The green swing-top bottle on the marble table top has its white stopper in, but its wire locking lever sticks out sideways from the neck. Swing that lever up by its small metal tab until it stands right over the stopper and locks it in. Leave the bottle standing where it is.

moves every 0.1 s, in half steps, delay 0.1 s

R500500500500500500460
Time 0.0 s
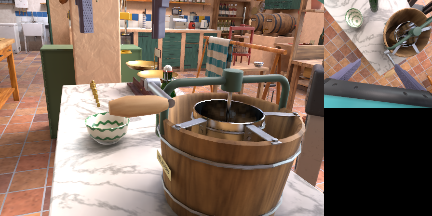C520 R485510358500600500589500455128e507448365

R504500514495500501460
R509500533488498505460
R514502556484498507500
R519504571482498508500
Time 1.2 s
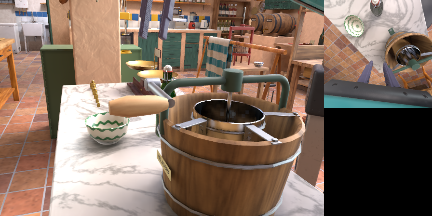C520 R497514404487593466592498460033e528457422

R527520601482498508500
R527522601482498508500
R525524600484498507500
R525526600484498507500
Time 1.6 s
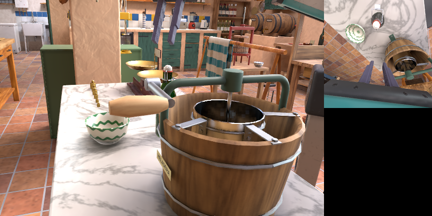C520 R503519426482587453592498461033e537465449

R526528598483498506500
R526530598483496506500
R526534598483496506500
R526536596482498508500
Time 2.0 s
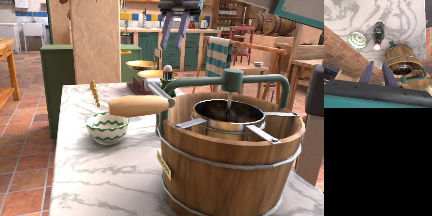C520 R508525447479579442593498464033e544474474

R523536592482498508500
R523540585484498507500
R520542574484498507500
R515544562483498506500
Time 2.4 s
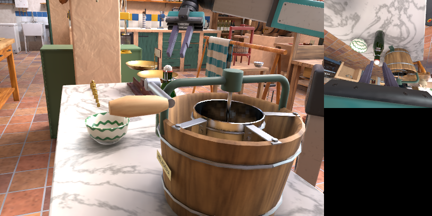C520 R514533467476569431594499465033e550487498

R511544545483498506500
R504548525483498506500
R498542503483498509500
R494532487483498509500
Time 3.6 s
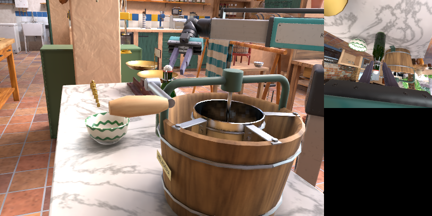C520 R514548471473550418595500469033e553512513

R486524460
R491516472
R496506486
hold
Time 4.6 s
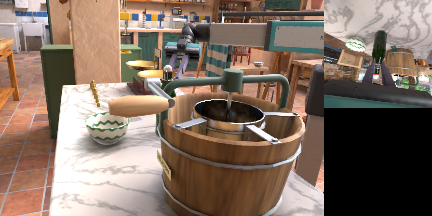C520 R511552463473550418595500468019e550516506

hold
R500498500503500499500
R499494502517500494500
R499486502531500490500
R497484501537500489500
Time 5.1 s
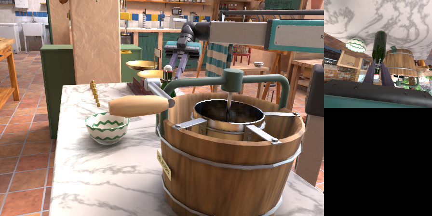C520 R511551464474555420595500468019e550513505

R498482499537500489500
R498480499535500488500
R499480497534500490500
R499480495534500490500
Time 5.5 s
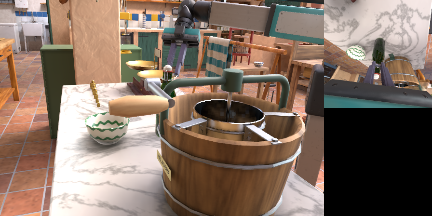C520 R511548464481577440595499469019e546496493

R499480495534500490500
R497480494535500488500
R498482492535500488500
R496482491537500489500
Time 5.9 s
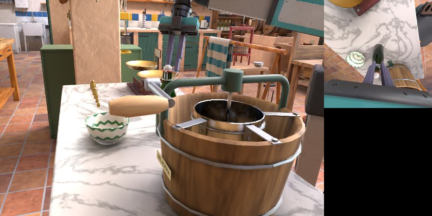C520 R511544463488592463595500469019e541484478

R497484489536500491500
R495486488534500490500
R497486489535500488500
R495488488535500488500
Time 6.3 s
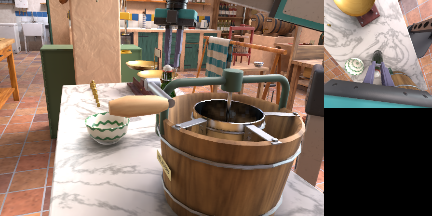C520 R510541461496599489595500468019e536477461

R496490486535500488500
R495490485538500487500
R496492484538498487500
R494494483536498486500
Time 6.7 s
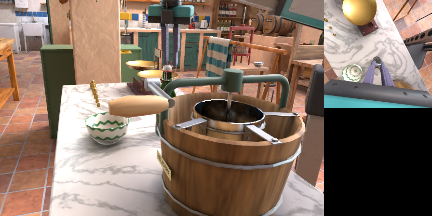C520 R509538458506598517595500468019e529475442

R496496484535500488500
R496498484535500488500
R496498484537500489500
R494500483538500487500
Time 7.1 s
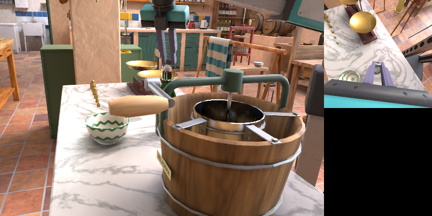C520 R508537455514589543595500469019e523479423

R495502485532500489500
R497502489517500494500
hold
hold
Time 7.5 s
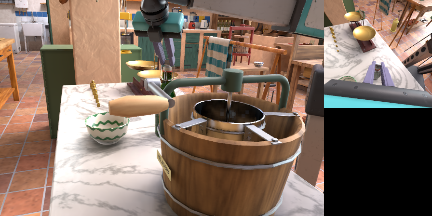C520 R507536452520575563595500469019e518487409

hold
R499498497500500500500
hold
R500498500
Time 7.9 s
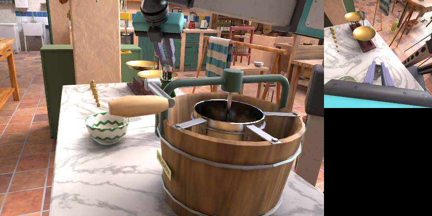C520 R507536452520575563595500469019e518487409

hold
R500500500500500500520
R500500500
hold
hold
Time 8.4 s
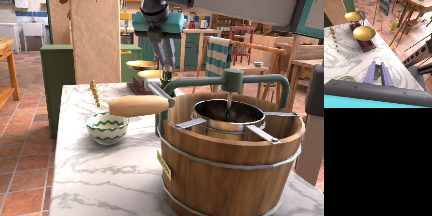C520 R507536452520575563595500469019e518487409

hold
hold
R500498500
R497480494499498502500
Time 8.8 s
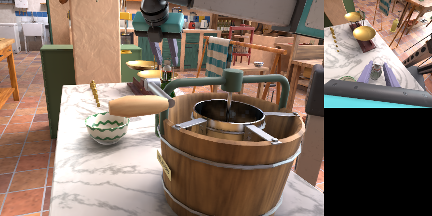C520 R507536452520575563595500469039e518487409

R494458487499496506500
R488448472499492509500
R483448462499492509500
R483458458501492510500
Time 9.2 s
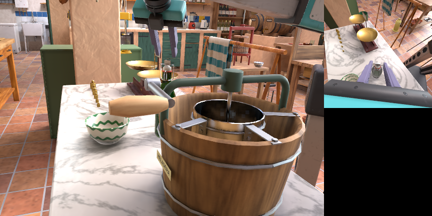C520 R505528448514576563596505473039e520480406

R483468462501492510500
R491482476500494507500
R496494491
hold
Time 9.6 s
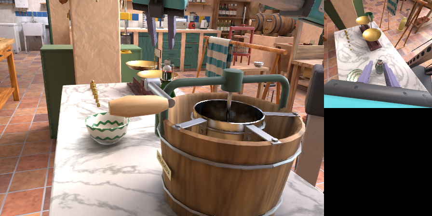C520 R503522441507577564597511477039e522474399

hold
hold
hold
hold
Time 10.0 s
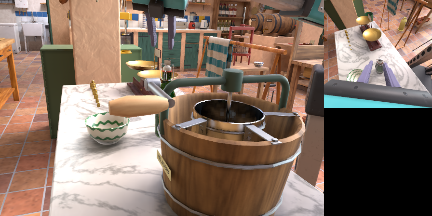C520 R502522441507577564597511477039e522474399

hold
hold
hold
hold
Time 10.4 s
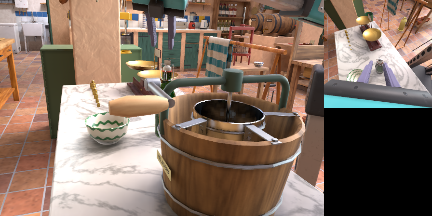C520 R502522441507577564597511477039e522474399

done
